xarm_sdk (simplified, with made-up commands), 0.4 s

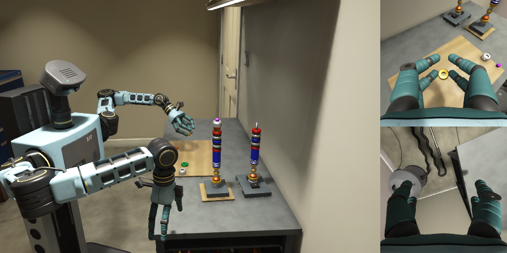R 529 -173 108, 0 0 -100, 0 100 0, 112, tips 19 -66 131, 19 66 131, -19 66 131, -19 -66 131. L 399 443 138, 77 -27 -57, -33 -94 0, 13, tips 19 16 131, 19 -14 130, -19 -18 131, -19 18 131. Base. Camera 810 -774 658, -30 88 -36, 95 31 -2
right.set_servo_cartesian([529.4, -172.7, 108.1, -179.9, -0.1, -180.0])
right.set_gripper_position(850)
right.move_thumb(18.6, -65.8, 131.2)
right.move_index(18.6, 65.7, 131.2)
right.move_middle(-18.6, 65.7, 131.2)
right.move_ring(-18.6, -65.7, 131.2)
left.set_servo_cartesian([398.6, 443.2, 138.2, -179.6, -55.1, -19.7])
left.set_gripper_position(101)
left.move_thumb(18.6, 15.7, 130.6)
left.move_index(18.6, -13.8, 129.6)
left.move_middle(-18.6, -18.0, 131.1)
left.move_ring(-18.6, 17.9, 130.8)
base.move(0.0, 0.0, 0.0)

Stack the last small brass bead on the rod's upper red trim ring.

right.set_servo_cartesian([529.4, -172.7, 108.1, -180.0, -0.2, -180.0])
left.set_servo_cartesian([489.1, 388.7, 197.4, -179.0, -55.8, -18.4])
left.set_gripper_position(99)
left.move_index(18.6, -13.4, 130.3)
left.move_middle(-18.6, -13.3, 129.6)
left.move_ring(-18.6, 13.0, 129.9)
base.move(-0.1, 0.1, 0.0)
